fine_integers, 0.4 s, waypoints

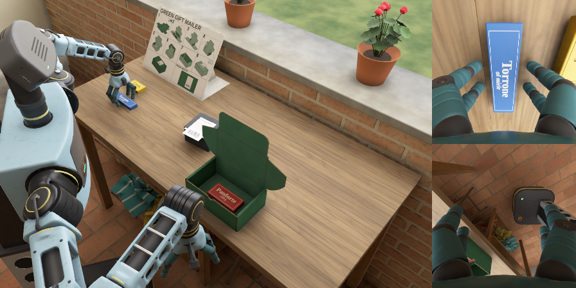R 339 -322 182, -1 -1 -100, -100 0 1, 112, tips 19 -66 131, 19 66 131, -19 66 131, -19 -66 131. L 251 625 17, 0 -1 -100, 87 50 0, 62, tips 19 39 131, 19 -39 131, -19 -39 131, -19 39 131. Base. Camera 271 -815 1045, 20 70 -69, 96 -28 0
33890,-32230,18223,22150,-22099,-42,11170,1853,-6622,13080,1857,6584,13137,-1857,6645,13110,-1857,-6592,13118,25130,62500,1677,15723,27189,-95,6235,1882,3944,13085,1857,-3912,13100,-1857,-3930,13103,-1857,3907,13110,0,0,0

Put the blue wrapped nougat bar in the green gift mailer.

33869,-32247,18220,22158,-22104,-52,11170,1854,-6644,13071,1857,6574,13144,-1857,6635,13117,-1857,-6583,13126,25066,62488,1533,15726,27191,-47,3745,1882,2639,13089,1857,-2712,13101,-1857,-2730,13103,-1857,2707,13110,3,-8,-1
